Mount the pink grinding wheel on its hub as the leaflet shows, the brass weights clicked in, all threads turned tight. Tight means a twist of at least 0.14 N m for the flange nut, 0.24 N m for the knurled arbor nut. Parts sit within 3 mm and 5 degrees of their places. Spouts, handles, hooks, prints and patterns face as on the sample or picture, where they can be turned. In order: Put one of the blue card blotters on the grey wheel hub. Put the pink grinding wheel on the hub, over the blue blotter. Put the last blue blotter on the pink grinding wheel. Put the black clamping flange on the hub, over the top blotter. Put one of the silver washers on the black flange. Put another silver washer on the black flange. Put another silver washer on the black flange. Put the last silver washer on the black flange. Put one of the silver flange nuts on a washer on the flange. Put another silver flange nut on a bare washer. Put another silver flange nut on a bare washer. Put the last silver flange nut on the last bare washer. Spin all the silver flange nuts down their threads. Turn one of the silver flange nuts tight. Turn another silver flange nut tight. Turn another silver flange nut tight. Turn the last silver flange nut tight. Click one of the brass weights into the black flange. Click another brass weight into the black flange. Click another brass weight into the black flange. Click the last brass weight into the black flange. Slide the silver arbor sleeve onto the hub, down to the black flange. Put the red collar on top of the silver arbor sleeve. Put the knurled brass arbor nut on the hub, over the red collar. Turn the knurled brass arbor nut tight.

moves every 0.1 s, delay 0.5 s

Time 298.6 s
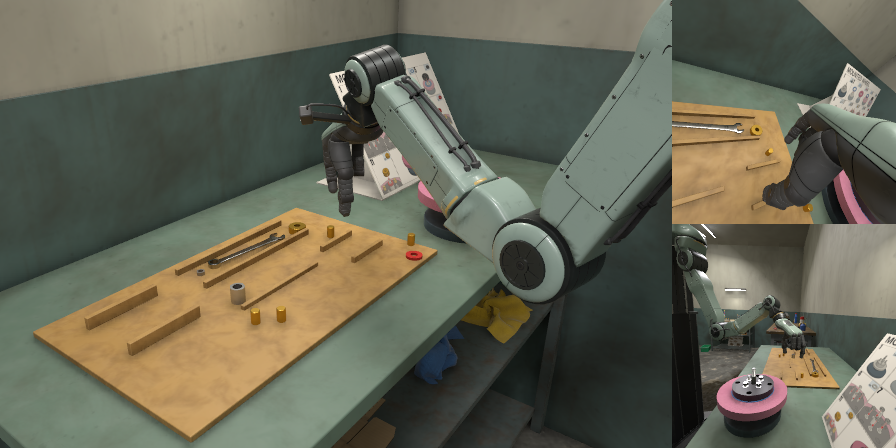C524 R500594490498600501481498598053t520507648i519606650m508553590r487548580e563577402

R454506473499511500500
R454507474499511500500
R454508474499511500500
R456510475500510500500
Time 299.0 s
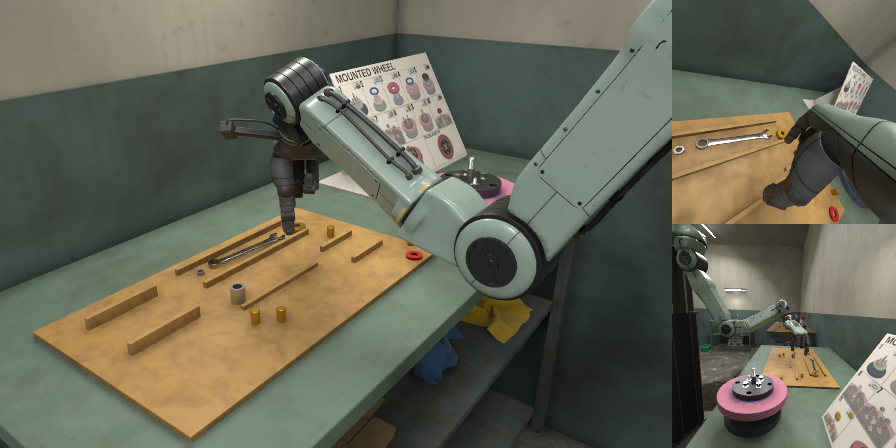C524 R479598478499600502499498600053t519507648i519606650m508553590r487548580e551574400

R462513478500509500500
R470514483500507501500
R482514490499504501500
R492512495
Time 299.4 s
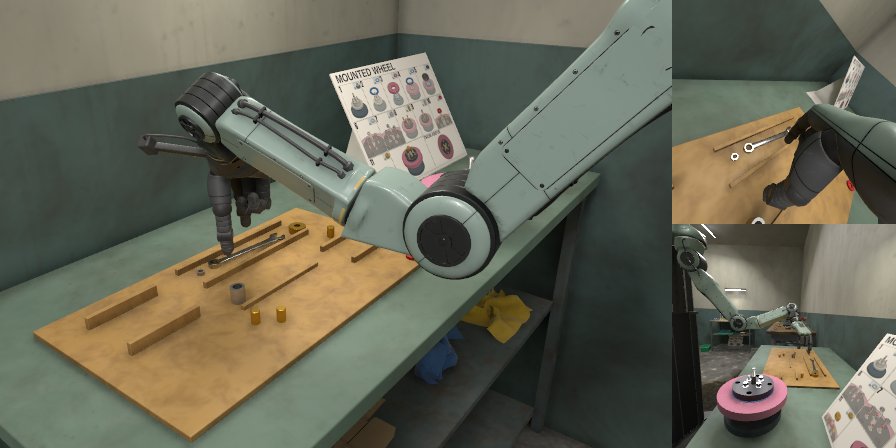C524 R459601466500600500516500599053t519507648i519606650m508553590r487548580e535566398

R498506499
hold
R500500501500500500500
hold
